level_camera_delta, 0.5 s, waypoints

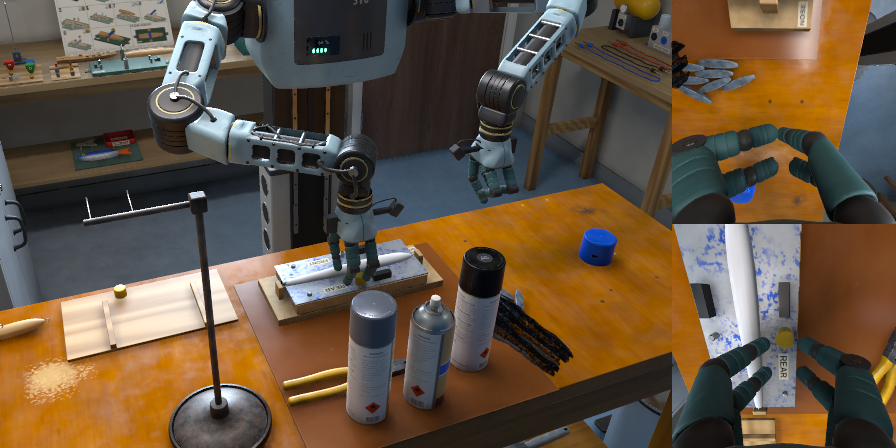R 44 746 997, 0 100 0, 38 0 -93, 28, tips 19 -22 131, 19 22 131, -19 22 131, -19 -22 131. L 307 694 1173, 0 100 0, -37 0 93, 0, tips 1 0 132, 19 -13 106, -19 -13 105, -19 13 106. Base. Camera 824, 1 55 84, 100 -2 0

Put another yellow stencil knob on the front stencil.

R306487503500523501501t500500500i500500500m500501500r500500500 L499500500500500500500t500500500i500500500m500500501r500500500 B500500500
